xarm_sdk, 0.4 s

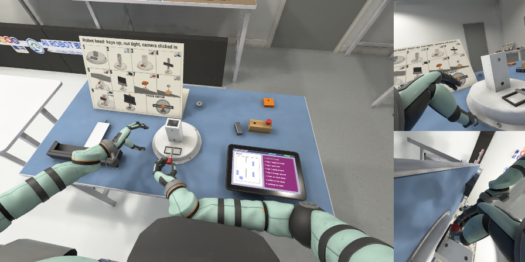R 360 160 49, 92 1 -40, -1 100 0, 13, tips 13 26 105, 18 53 106, 4 51 105. L 442 277 56, 35 -61 -71, -91 -6 -40, 69, tips 13 2 104, 18 -80 105, 3 -80 105. Base. Camera 123 14 632, 55 10 -83, 16 -99 -2
right.set_servo_cartesian([360.5, 160.1, 49.2, 179.7, 66.7, -180.0])
right.set_gripper_position(133)
right.move_thumb(12.6, 26.3, 104.6)
right.move_index(17.7, 52.6, 105.8)
right.move_middle(3.8, 50.5, 104.9)
left.set_servo_cartesian([442.4, 277.4, 55.9, -150.3, -35.6, -104.3])
left.set_gripper_position(723)
left.move_thumb(12.7, 1.5, 104.3)
left.move_index(17.9, -79.5, 105.0)
left.move_middle(3.2, -79.8, 105.2)
base.move(0.0, 0.0, 0.0)

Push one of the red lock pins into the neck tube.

right.set_servo_cartesian([383.7, 161.2, 50.5, 180.6, 69.9, -177.5])
right.set_gripper_position(4)
right.move_thumb(14.4, 40.3, 100.4)
right.move_index(17.0, 42.2, 102.6)
right.move_middle(3.6, 47.0, 103.7)
left.set_servo_cartesian([442.2, 277.6, 55.9, -150.3, -35.6, -104.3])
left.set_gripper_position(722)
left.move_thumb(12.9, 1.5, 104.3)
left.move_index(17.9, -79.6, 105.0)
left.move_middle(3.3, -79.4, 105.2)
base.move(0.0, 0.1, 0.0)
